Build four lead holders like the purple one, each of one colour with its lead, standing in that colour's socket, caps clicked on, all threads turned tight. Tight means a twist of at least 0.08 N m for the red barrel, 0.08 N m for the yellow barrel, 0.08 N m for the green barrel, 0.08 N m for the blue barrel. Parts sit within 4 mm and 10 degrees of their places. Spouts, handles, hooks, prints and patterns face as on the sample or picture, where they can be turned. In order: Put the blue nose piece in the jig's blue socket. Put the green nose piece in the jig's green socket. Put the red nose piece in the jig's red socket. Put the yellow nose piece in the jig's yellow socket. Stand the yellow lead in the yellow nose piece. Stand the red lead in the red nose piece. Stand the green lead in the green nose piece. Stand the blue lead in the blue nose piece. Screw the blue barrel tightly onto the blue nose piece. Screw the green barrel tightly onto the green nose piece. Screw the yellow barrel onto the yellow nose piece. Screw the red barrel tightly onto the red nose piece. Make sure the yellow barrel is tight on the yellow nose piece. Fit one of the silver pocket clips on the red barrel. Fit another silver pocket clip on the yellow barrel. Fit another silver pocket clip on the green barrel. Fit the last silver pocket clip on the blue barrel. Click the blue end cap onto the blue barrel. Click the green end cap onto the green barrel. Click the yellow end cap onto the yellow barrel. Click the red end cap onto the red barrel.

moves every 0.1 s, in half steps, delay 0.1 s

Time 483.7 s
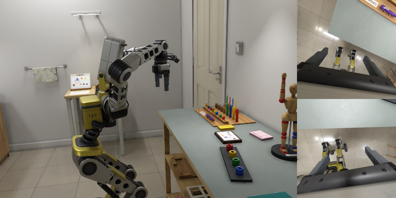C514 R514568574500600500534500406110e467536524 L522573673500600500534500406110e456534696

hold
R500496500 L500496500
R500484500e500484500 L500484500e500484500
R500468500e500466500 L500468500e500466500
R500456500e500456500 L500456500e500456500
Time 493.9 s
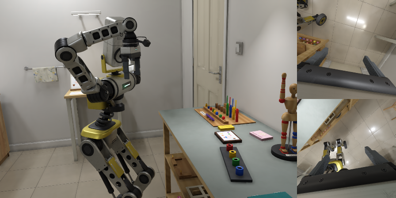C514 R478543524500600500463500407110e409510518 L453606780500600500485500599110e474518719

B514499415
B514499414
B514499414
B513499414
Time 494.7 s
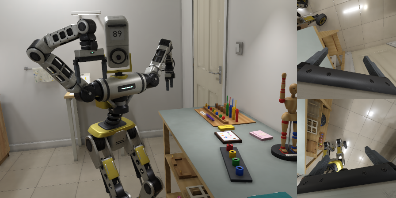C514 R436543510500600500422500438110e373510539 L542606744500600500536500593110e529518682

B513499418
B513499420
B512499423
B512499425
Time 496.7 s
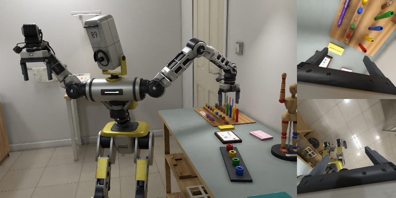C514 R370543534500600500401500517110e350510600 L615606613500600500594500535110e561518580

L500500503 B495500508
B486500525
B476499542
R503498503 L499502506 B468498555
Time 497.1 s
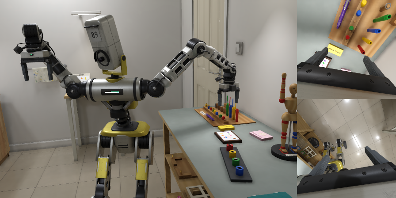C514 R372543534500600500401500514110e351510600 L615606619500600501593500538110e561518585

B464498562
L500500503 B464498563
B468498557
B474499546
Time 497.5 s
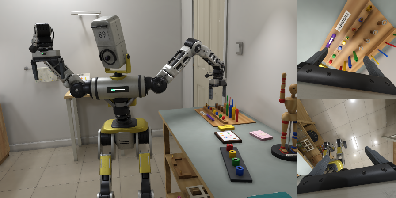C514 R385543536500600500400500496110e352510596 L609606663500600500584500554110e562518619

B484500530
L502500496 B494500512
L502498493
R499502498 L501498494
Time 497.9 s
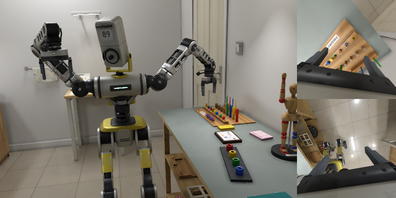C514 R392543537500600500401500487110e353510594 L602606686500600500579500562110e560518638

R498500501
hold
hold
hold
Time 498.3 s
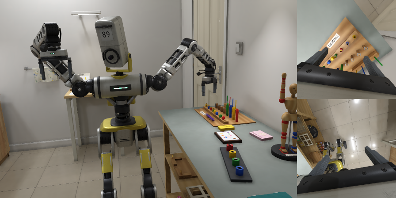C514 R392543537500600500401500487110e353510594 L602606684500600500579500561110e560518637

hold
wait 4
L500516503500500500482
L498536504500500500460
L497554505500500500460
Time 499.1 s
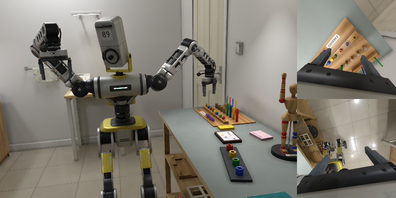C514 R392543537500600500401500487110e353510594 L602609685500600500579500561078e560518637

L498562507500500500460
L499554506500500500472
L500538503
L500518503
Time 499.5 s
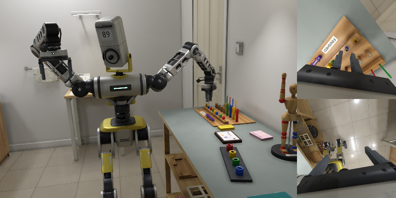C514 R392543537500600500401500487110e353510594 L602620686500600500579500561024e563523641

L500506500
hold
hold
hold
L500518500
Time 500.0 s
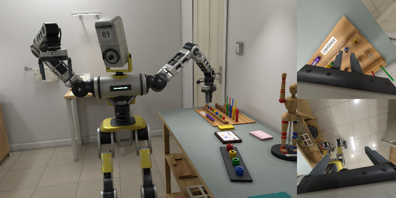C514 R392543537500600500401500487110e353510594 L602622686500600500579500561024e563525642

L500536500500498500500
L502540499
L500530500
L500516500
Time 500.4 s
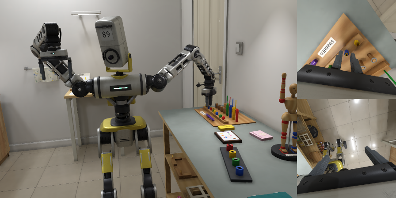C514 R392543537500600500401500487110e353510594 L602629686500600500578500562024e565528644

hold
L500500500
L500500500500500500476
hold
hold
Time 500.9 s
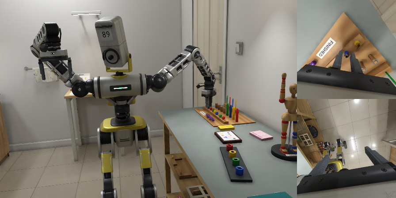C514 R392543537500600500401500487110e353510594 L602630686500600500578500562020e565529644

hold
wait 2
L499480498
L501460494500502500500
L511444476500504500500e493468469
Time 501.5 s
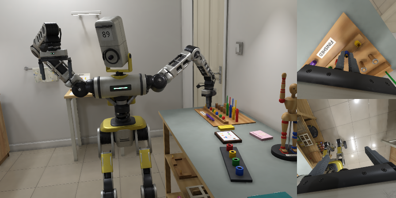C514 R392543537500600500401500487110e353510594 L602628686500600500578500562013e565528644

L522440451500504500500e496464454
L533448429500504500500e498468444
L538462414498504501500e503476443
L540476407497504500500e506482444
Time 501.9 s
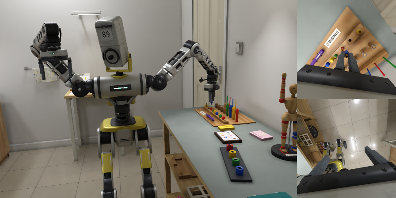C514 R392543537500600500401500487110e353510594 L606616676500600501580500560013e564521635

L541484405499504498500
L542490403500504500500
L544490402
L542492403497502500500
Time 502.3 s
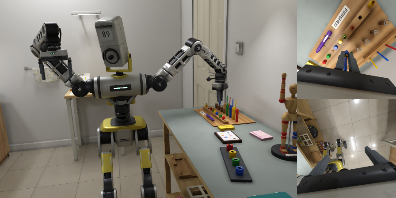C514 R392543537500600500401500487110e353510594 L615612656500600501582500557013e565518622

L537492403499504498500
L527492400500504500500
L520490398500504500500e497498446
L504486398499504498500e487490443
